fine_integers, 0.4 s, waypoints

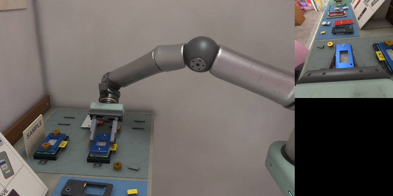R 680 -40 910, 1 81 -58, 100 0 1, 55. Base. Camera 523 627 1337, 2 -92 -38, -100 -4 4
68014,-3976,91030,-16511,-16557,-8560,5518,0,0,0

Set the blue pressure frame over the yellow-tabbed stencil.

68006,-4010,90905,-16497,-16441,-8570,4531,0,61,0
